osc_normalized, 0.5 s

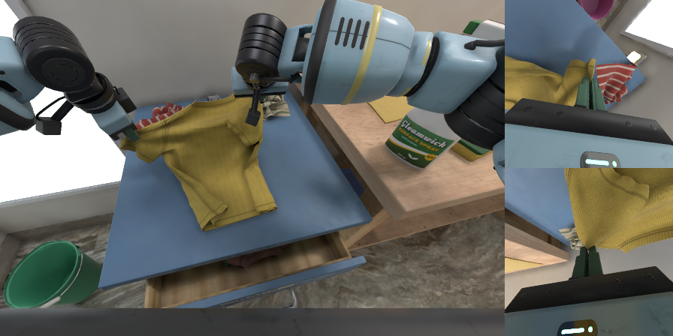R 664 -16 282, 64 -1 -77, -4 100 -5, 4. L 556 284 250, 29 7 -95, 74 62 27, 3. Base. Head 0 52. Camera 208 0 567, 62 0 -79, 0 -100 0

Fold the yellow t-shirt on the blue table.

[-0.089, -0.024, 0.123, 0.046, 0.053, 0.007, 0.91, -0.049, -0.018, 0.107, -0.019, -0.002, -0.003, 1.00, 0.000, 0.000, 0.000, 0.000, 0.000]
